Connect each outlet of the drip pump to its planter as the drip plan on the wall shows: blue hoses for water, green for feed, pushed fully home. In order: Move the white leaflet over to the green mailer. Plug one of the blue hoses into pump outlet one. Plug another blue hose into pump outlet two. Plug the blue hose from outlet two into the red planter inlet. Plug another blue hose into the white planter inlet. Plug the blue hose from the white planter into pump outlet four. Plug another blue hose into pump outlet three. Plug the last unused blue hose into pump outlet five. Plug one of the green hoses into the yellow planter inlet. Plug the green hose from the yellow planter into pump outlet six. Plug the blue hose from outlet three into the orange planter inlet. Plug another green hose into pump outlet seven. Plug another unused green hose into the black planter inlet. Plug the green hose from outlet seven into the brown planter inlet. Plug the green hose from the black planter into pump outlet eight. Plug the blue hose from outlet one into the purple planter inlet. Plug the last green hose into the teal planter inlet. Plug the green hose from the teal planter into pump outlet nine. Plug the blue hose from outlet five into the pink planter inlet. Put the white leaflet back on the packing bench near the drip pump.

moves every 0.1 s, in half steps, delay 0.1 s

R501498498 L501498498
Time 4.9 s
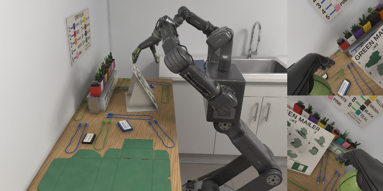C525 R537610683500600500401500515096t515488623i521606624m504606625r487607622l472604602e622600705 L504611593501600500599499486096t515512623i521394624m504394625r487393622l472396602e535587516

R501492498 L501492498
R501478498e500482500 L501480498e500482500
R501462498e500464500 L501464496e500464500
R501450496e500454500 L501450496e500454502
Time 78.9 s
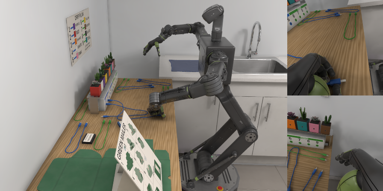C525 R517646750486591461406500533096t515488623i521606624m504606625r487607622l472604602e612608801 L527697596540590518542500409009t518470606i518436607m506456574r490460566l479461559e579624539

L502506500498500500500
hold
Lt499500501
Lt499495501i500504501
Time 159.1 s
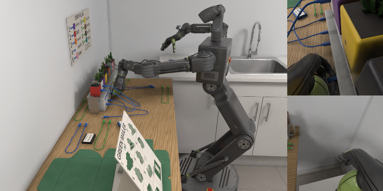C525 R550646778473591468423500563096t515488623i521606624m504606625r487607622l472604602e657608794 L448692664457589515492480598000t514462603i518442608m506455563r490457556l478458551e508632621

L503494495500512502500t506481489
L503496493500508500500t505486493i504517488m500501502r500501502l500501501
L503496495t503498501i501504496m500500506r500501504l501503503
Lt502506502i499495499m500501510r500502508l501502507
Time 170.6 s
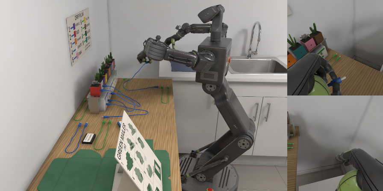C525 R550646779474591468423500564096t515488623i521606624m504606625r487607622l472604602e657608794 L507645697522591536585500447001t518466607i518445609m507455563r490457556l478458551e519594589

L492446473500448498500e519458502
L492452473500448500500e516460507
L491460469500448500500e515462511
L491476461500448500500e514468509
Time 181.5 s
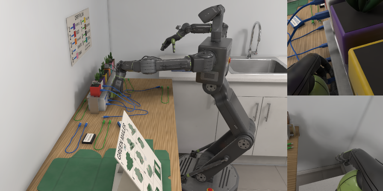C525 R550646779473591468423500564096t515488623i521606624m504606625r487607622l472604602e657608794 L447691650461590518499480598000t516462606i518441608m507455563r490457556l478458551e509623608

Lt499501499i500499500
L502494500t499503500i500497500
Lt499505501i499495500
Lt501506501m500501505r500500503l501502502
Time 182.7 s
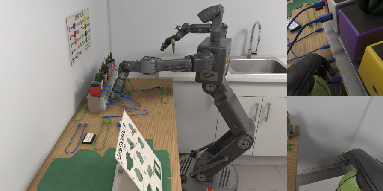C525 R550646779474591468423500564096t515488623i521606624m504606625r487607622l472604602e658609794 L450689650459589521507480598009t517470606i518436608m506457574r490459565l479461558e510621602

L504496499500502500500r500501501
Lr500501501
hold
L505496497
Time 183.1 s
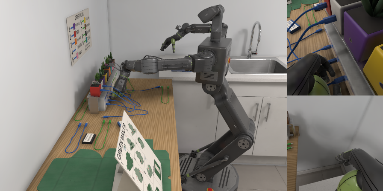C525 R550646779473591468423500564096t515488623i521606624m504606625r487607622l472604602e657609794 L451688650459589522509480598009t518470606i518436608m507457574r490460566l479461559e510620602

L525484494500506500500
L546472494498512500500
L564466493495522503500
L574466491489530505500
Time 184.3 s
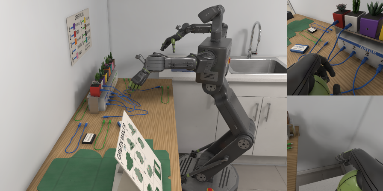C525 R550646779473591468423500564096t515488623i521606624m504606625r487607622l472604602e657608794 L482674647464591522552500586009t518470606i518436608m507457574r490460566l479461559e516612585

hold
hold
B499502500
B497508500
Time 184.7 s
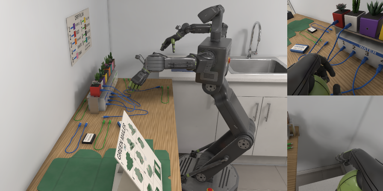C525 R550646779474591468423500564096t515488623i521606624m504606625r487607622l472604602e657608794 L482674647464591522552500586009t518470606i518436608m507457574r490460566l479461559e516612585

B494517499
B491526499
B488535499
B485542500
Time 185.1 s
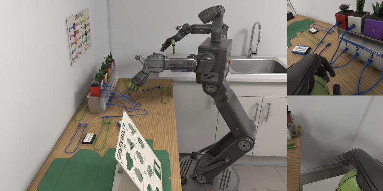C525 R550647771473591468423500564096t515488623i521606624m504606625r487607622l472604602e657608783 L482674639464591522552500586009t518470606i518436608m507457574r490460566l479461559e516612574

B482549499
B480554499
B479559499
B478562499
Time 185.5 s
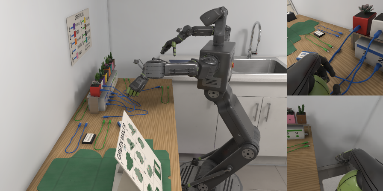C525 R548646747473591468423500564096t515488623i521606624m504606625r487607622l472604602e655608758 L480674615464591522552500585009t518470606i518436608m507457574r490460566l479461559e514612550

L500500498 B478564498
B477565498
B477565499
B477563499
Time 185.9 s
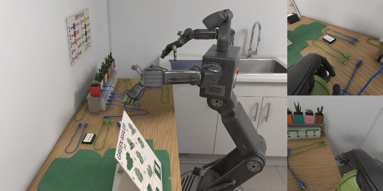C525 R546646717473591468423500564096t515488623i521606624m504606625r487607622l472604602e654608728 L477674586464591522552500585009t518470606i518436608m507457574r490460566l479461559e511612521

B479559499
B481555499
B482549499
B484543499
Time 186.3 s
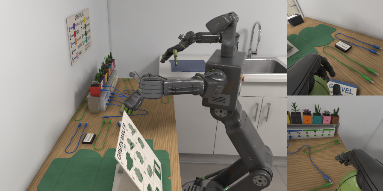C525 R544646690473591469424500564096t515488623i521606624m504606625r487607622l472604602e652608702 L475674559464591523553499585009t518470606i518436608m507457574r490460566l479461559e508612495

B487536499
B490528500
B493519500
B497510500
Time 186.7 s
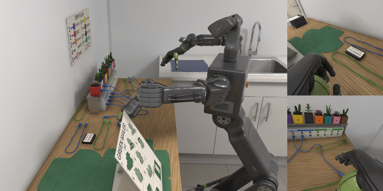C525 R543646675473591469424500565096t515488623i521606624m504606625r487607622l472604602e651609689 L474674544464591523553499585009t518470606i518436608m507457574r490460566l479461559e507612482

hold
hold
hold
hold
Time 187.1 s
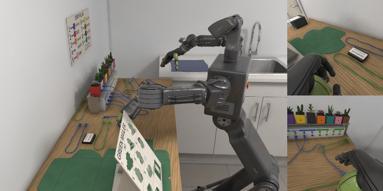C525 R543647675473591468424500565096t515488623i521606624m504606625r487607622l472604602e651608688 L474674544464591523553500585009t518470606i518436608m507457574r490460566l479461559e507612481

hold
hold
hold
hold
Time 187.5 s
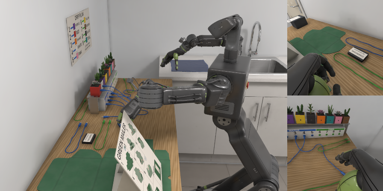C525 R543646674473591468424500565096t515488623i521606624m504606625r487607622l472604602e651608688 L474674543464591523553500585009t518470606i518436608m507457574r490460566l479461559e507612481

hold
L505500521500522500500
L508500543500544500500
L508502552500552500500
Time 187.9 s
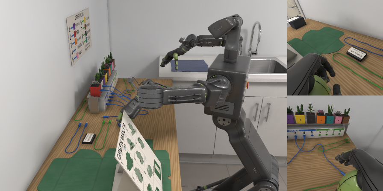C525 R543646674473591468424500565096t515488623i521606624m504606625r487607622l472604602e651608688 L474675547467591526562500579009t518470606i518436608m507457574r490460566l479461559e507612481

L504502552500552500500e503498495
L487506552500552500500e503498495
L465510551502548501500e501500498
L432516536502532501500
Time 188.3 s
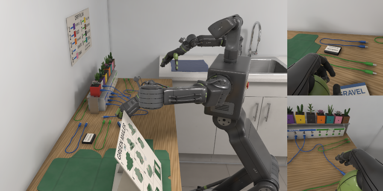C525 R543646674473591468424500565096t515488623i521606624m504606625r487607622l472604602e651608688 L473676559480591537587500549009t518470606i518436608m507457574r490460566l479461559e507612480

L408518519502516500500
L396520510
L395522506e485510532
L394522504e483510541
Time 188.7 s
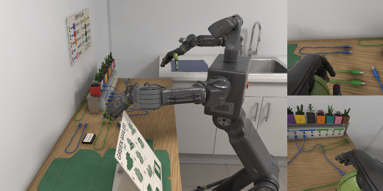C525 R543646674473591468424500565096t515488623i521606624m504606625r487607622l472604602e651608688 L454681564485591539592499539009t518470606i518436608m507457574r490460566l479461559e505614485

L394520504500498502500e482512547
L394520504
L402520504
L441512501
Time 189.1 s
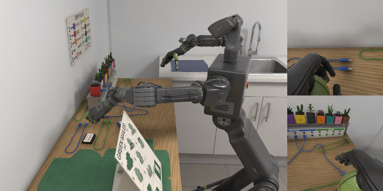C525 R543646674473591468424500565096t515488623i521606624m504606625r487607622l472604602e651609688 L431686566484591539592499539009t518470606i518436608m507457574r490460566l479461559e501618497

L479502499
hold
hold
L486516501500500502500t500502500i500498500
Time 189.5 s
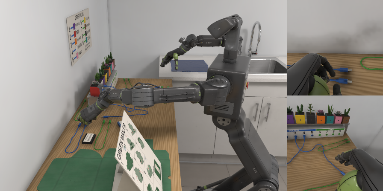C525 R543646674473591468424500565096t515488623i521606624m504606625r487607622l472604602e651609688 L426687566484591539592499539009t518470606i518436608m507457574r490460566l479461559e501619498

L472536504500502500500
L479540505500502500500
L490530502
L499518504e499506515
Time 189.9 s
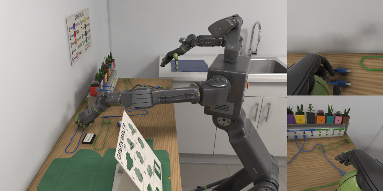C525 R543646674473591468424500565096t515488623i521606624m504606625r487607622l472604602e651609688 L421694567484591539592499538011t518472606i518434608m507456574r490460566l479461559e500624503

L504512507
L503508512
L503510512
L502504510
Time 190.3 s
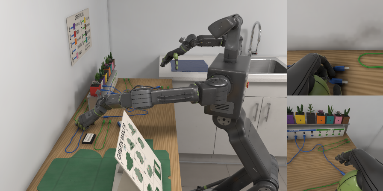C525 R543646674473591468424500565096t515488623i521606624m504606625r487607622l472604602e651609688 L421697569484590540592500538012t518472606i518434608m507456574r490460566l479461559e499625506

hold
hold
Lt499501500i499501499
hold
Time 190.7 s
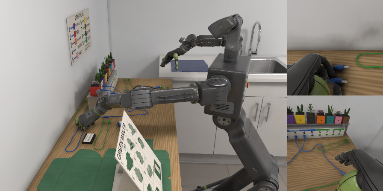C525 R543646674473591468424500565096t515488623i521606624m504606625r487607622l472604602e651608688 L421697570483590540592500539011t518472606i518434608m507456574r490460566l479461559e499625506

hold
Lt500501501i500501500
hold
hold
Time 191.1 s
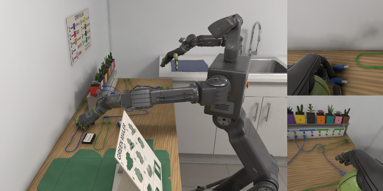C525 R543646674473591468424500565096t515488623i521606624m504606625r487607622l472604602e651608688 L421697570483590540592500538012t517472606i517434607m507456574r490460566l479461559e499625506

hold
Lt500501501
Li500501501
hold
hold
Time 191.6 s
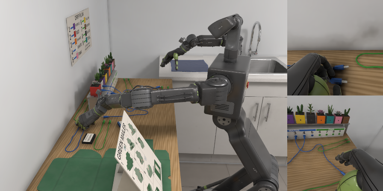C525 R543646674473591468424500565096t515488623i521606624m504606625r487607622l472604602e651608688 L421697570483590540592500538011t517472606i517434608m507456574r490460566l479461559e499625506

L502498500500504500500t500501501
L502494500500506500500
L502494500
L502496501
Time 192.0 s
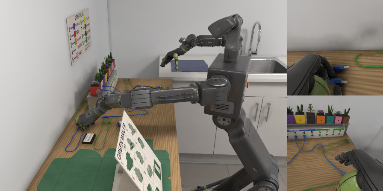C525 R543646674473591468424500565096t515488623i521606624m504606625r487607622l472604602e651608688 L421696571484590540593500536012t517472607i517435608m507456574r490460566l479461559e499625506

L502502501t500500499i500501499
L502506500
hold
hold
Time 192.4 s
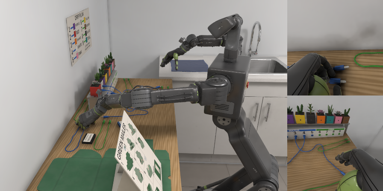C525 R543646674473591468424500565096t515488623i521606624m504606625r487607622l472604602e651609688 L421697571484590540593500536012t517472606i517435608m507456574r490460566l479461559e499625506

Lt500499500i499500500
L501502498
Lt500498500i500502500
Lt500495500i501505500
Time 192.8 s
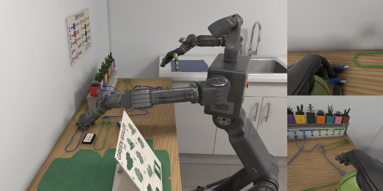C525 R543646674473591468424500565096t515488623i521606624m504606625r487607622l472604602e651608688 L421697571484590540593500536011t518472606i517435608m507456574r490460566l479461559e499626506

hold
L501502498i501505500
Li500505500
Lt500498500i500505500
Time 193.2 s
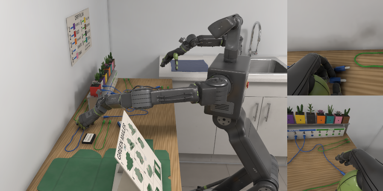C525 R543646674473591468424500565096t515488623i521606624m504606625r487607622l472604602e651608688 L421697571484590540593500536004t518467606i518439608m507456574r490460566l479461559e499626506

Lt500502500i500501499
Lt500497498i501505497m500500499r500500499l500499499
Lt501492496i502509495m500500497r500500497l500499498
Lt501489495i502511495l501500497
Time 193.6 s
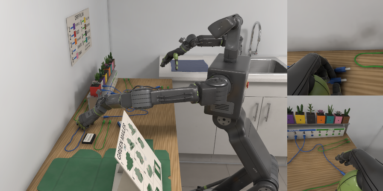C525 R543646674473591468424500565096t515488623i521606624m504606625r487607622l472604602e651608688 L421697571484590540593500536003t518467606i519442607m507456573r490460565l479461559e499626506

Lm500500497r500500497l501499497
L504492499m500500497r500500497
L504478499t501490495m500500497r500500497l500500498
L501458498i502510496m500500497r500500497l500500498
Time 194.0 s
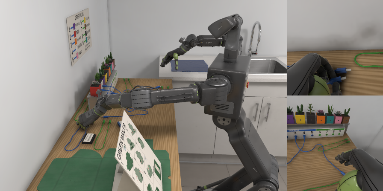C525 R543646674473591468424500565096t515488623i521606624m504606625r487607622l472604602e651609688 L421696571484590540593500536001t518465606i519443607m507456569r490460561l479460555e499625506

L501440498502502500500m500500497r500500497l500500498
L504420499500504500500e503456487
L506402499500506498500t500489494m500500497r500499498l500499498e505450485
L506390501500506498500e509448484
